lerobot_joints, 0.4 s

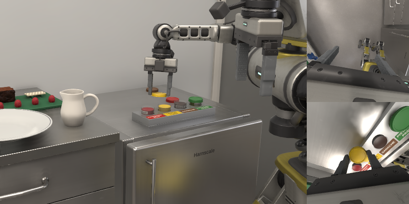R joints 70 109 -68 111 -76 87 -67, 278 -487 82, 5 13 -99, -94 35 0, 53. L joints 12 132 22 113 -37 100 -148, 271 299 310, 0 0 -100, 0 -100 0, 110. Torso joints 346. Base. Camera 631 1137 516, -19 -94 -27, -98 19 3
{"right_j1.pos": 70.0, "right_j2.pos": 108.9, "right_j3.pos": -68.1, "right_j4.pos": 110.7, "right_j5.pos": -75.7, "right_j6.pos": 87.0, "right_j7.pos": -66.6, "right_grip.pos": 49, "left_j1.pos": 11.8, "left_j2.pos": 132.2, "left_j3.pos": 22.0, "left_j4.pos": 113.0, "left_j5.pos": -37.2, "left_j6.pos": 99.7, "left_j7.pos": -148.1, "left_grip.pos": 100, "t1.pos": 346.0, "forward.pos": 0.0, "left.pos": 0.0, "turn_left.pos": 0.0}

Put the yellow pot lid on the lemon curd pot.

{"right_j1.pos": 71.3, "right_j2.pos": 113.2, "right_j3.pos": -70.2, "right_j4.pos": 116.7, "right_j5.pos": -73.4, "right_j6.pos": 84.8, "right_j7.pos": -65.3, "right_grip.pos": 47, "left_j1.pos": 11.8, "left_j2.pos": 132.2, "left_j3.pos": 22.0, "left_j4.pos": 113.1, "left_j5.pos": -37.2, "left_j6.pos": 99.6, "left_j7.pos": -148.1, "left_grip.pos": 100, "t1.pos": 346.2, "forward.pos": -0.1, "left.pos": 0.0, "turn_left.pos": 0.0}
